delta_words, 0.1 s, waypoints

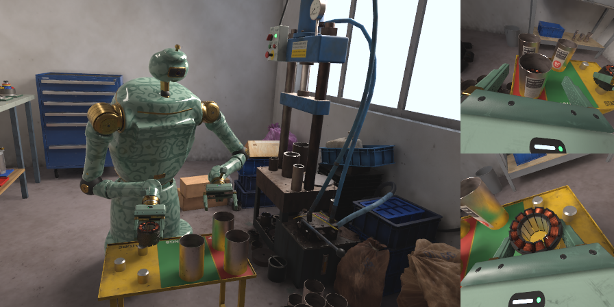R -264 612 992, 14 51 -85, -98 -2 -17, 77. L -9 554 1138, 12 28 -95, -99 5 -11, 108. Base. Camera 1141, 1 28 96, 100 -5 0

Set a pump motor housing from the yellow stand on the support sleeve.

R up 3 away 1 ccw 1 close 10 L right 10 down 11 away 9 tipnear 1 cw 1 tipleft 2 B500500500
